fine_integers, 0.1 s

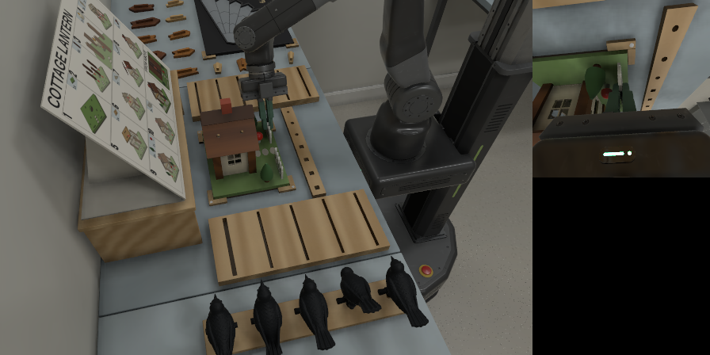R 427 -21 50, -1 44 -90, -100 -2 0, 4. Base. Camera 569 724 763, -11 -62 -77, -98 20 -2
42696,-2144,4976,-19912,19545,4579,419,0,0,0

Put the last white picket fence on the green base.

42697,-2144,4924,-19909,19543,4569,1919,11,-15,2
